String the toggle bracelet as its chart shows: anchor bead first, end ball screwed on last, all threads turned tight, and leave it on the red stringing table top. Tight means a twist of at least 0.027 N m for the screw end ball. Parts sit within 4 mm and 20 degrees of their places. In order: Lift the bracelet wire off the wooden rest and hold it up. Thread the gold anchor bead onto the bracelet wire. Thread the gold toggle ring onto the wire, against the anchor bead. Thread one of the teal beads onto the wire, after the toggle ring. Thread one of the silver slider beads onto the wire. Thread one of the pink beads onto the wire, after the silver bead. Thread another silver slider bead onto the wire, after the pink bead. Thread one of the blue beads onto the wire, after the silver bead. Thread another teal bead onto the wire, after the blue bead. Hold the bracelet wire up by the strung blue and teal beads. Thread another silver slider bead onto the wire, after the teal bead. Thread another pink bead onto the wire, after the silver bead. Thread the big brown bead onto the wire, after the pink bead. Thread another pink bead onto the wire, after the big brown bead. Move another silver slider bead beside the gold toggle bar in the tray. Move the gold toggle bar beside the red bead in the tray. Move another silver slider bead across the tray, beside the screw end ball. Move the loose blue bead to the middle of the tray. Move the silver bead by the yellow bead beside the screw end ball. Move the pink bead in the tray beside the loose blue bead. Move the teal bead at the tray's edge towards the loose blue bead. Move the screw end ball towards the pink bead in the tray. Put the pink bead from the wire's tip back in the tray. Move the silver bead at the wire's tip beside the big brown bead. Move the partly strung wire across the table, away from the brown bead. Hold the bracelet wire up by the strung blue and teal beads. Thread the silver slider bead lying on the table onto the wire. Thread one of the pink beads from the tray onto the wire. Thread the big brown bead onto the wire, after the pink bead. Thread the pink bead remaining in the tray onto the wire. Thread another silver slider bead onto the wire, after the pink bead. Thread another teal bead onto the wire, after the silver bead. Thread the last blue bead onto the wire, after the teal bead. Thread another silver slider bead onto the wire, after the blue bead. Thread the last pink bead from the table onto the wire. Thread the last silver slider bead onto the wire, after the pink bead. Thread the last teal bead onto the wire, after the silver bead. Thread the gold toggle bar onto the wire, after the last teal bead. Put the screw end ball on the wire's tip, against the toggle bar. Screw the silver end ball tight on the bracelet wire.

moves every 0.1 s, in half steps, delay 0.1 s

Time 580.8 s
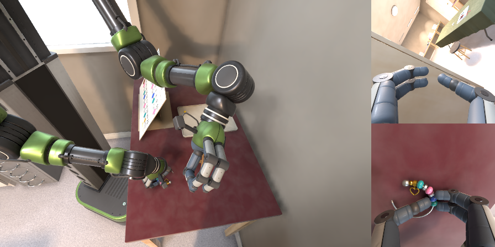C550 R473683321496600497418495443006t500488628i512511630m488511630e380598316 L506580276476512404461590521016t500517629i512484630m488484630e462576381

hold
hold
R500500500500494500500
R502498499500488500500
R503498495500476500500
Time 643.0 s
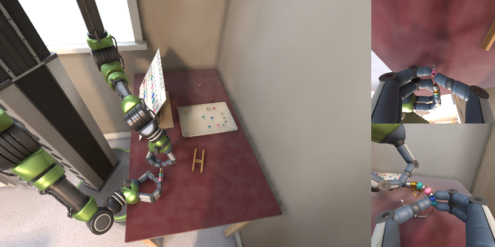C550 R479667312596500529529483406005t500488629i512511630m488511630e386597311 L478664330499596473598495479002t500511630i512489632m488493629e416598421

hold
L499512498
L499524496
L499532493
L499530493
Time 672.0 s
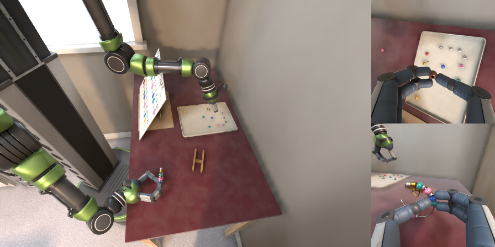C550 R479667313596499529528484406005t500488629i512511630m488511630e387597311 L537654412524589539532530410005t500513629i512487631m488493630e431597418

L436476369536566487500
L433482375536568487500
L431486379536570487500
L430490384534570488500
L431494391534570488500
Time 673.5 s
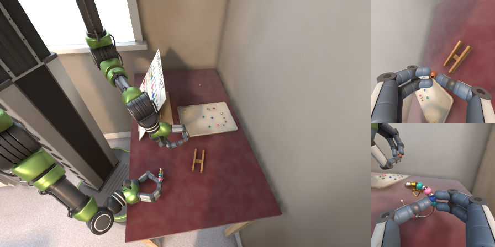C550 R479667313596499529528484406005t500488629i512511630m488511630e387597310 L502649350587550499451584478005t500513629i512487631m488493630e413598425

L452514456530572486500
L455516459532572485500
L458516464532572485500
L461514467529574485500
L465516472529574485500
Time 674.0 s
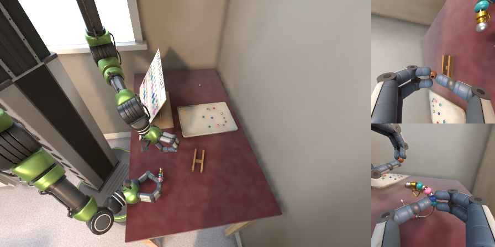C550 R479667313596499529528484406005t500488629i512511630m488511630e387597310 L493652340583545468459589518005t500513629i512487631m488493630e411597429

L466516476529574485500
L470516478530572483500
L471516480530572483500
L473516483531572481500
L476516486531572481500
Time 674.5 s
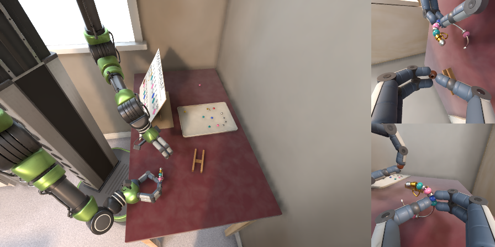C550 R479667313596499529528484406005t500488629i512511630m488511630e387597310 L486655334565547440484585550005t500513629i512487631m488493630e409597432

L478514489531572481500
L482514491531572481500
L484514493531570481500
L487514493531570478500
L488512494531570478500
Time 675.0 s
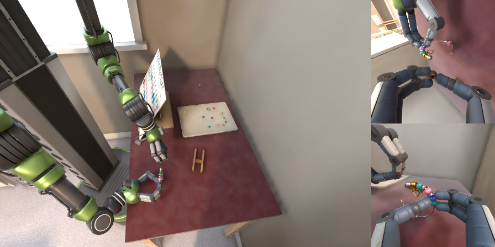C550 R479667313596499529528484406005t500488629i512511630m488511630e387597310 L482658331539554425522573564005t500513629i512488631m488493630e408597431

L491512495532570477500
L492510496532570477500
L492510496533570474500
L494510499533568474500
L494510499531564475500
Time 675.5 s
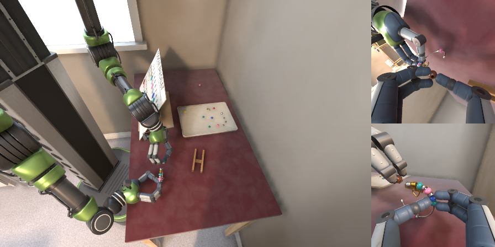C550 R479667313596499529528484406005t500488629i512511630m488511630e387597310 L480661330513566426561554558005t500513629i512487631m488493630e410597428

L497506500523548481500
hold
hold
hold
hold
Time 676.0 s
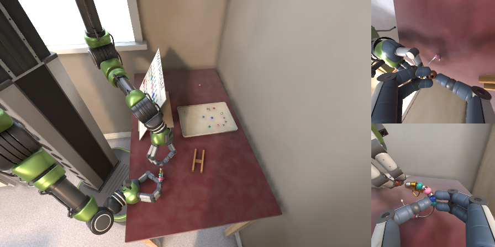C550 R479667313596499529528484406005t500488629i512511630m488511630e387597310 L479663330500575434582538543005t500513629i512488631m488493630e412598426

hold
hold
hold
L498500501
hold
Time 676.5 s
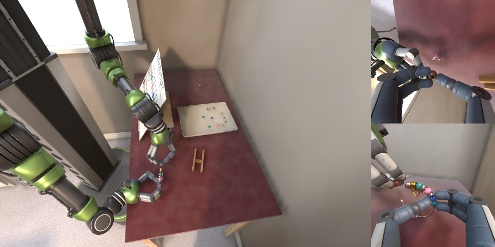C550 R479667313596499529528484406005t500488629i512511630m488511630e387597310 L479663330500575434582538543005t500513629i512487631m488493630e412598426

L498500504
hold
hold
hold
hold
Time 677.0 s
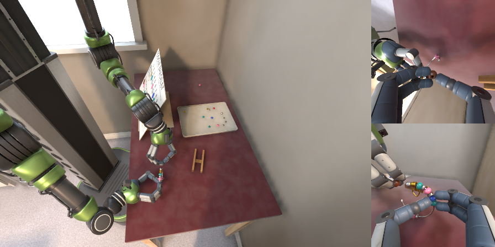C550 R479667313596499529528484406005t500488629i512511630m488511630e387597310 L479663330500575434582538543005t500513629i512487631m488493630e412598426

hold
L497502500510520490500
L497504500521540481500
L499506498530556473500
L499506498533562471500
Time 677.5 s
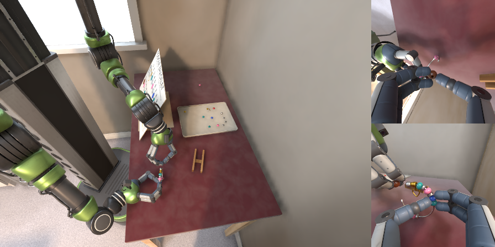C550 R479667313596499529528484406005t500488629i512511630m488511630e387597310 L479663331498578437586533538005t500513629i512487631m488493630e412598425

L499506498533564468500
L497506500535564467500
L499506498535562464500
L497504497535560464500
L497504497529550469500
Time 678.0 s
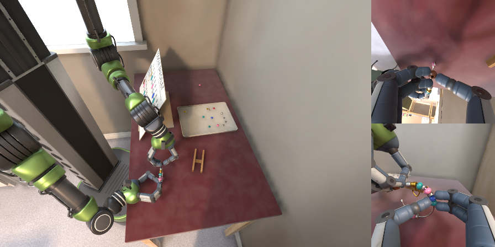C550 R479667313596499529528484406005t500488629i512511630m488511630e387597310 L478665331493591458600509504005t500513629i512487631m488493630e415598422

L499502498524540476500
L497502500515524483500
L498500501508514491500
hold
L498498501
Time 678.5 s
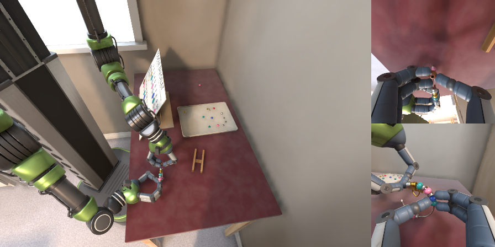C550 R479667312596499529528484405005t500488629i512511630m488511630e387597310 L478666330500596473598495479005t500513629i512487631m488493630e416598421

hold
hold
hold
hold
Rt500504498m500497499
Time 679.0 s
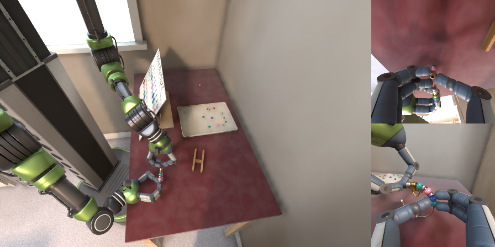C550 R479667313596499529528484406005t500488629i512511630m488511630e387597310 L478666330500597474597494478005t500513629i512487631m488493630e416598421

hold
hold
hold
hold
hold
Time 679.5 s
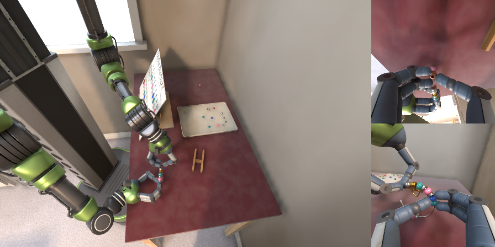C550 R479667313596499529528484406005t500489628i512511630m488511631e387597310 L478666330500597474597494478005t500513629i512487631m488493630e416598421

hold
hold
hold
L497508497
L495518494
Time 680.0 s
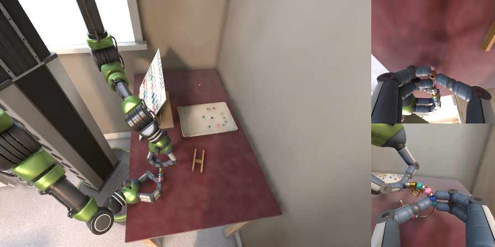C550 R479667313596499529528484406005t500489628i512511630m488511631e387597310 L478666330500597474597494478005t500513629i512487631m488493630e416598421

L495524491
L497524493
L498520494
L497514497
L499510498
